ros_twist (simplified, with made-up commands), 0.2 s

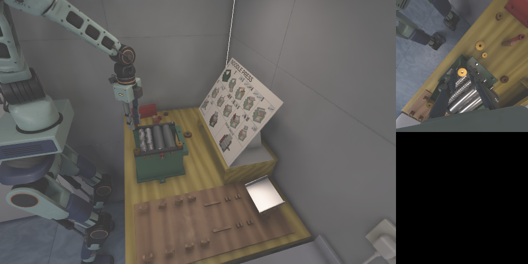R 364 -21 177, 0 0 -100, 54 84 0, 33. Base. Camera 403 -780 700, 24 75 -62, 96 -28 4

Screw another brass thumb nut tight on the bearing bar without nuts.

twist: {linear: {x: 0.001, y: -0.001, z: 0.002}, angular: {x: 0.00, y: 0.00, z: -0.41}}
gripper: {position: 0.013}
cmd_vel: {linear: {x: 0.000, y: 0.000}, angular: {z: 0.00}}
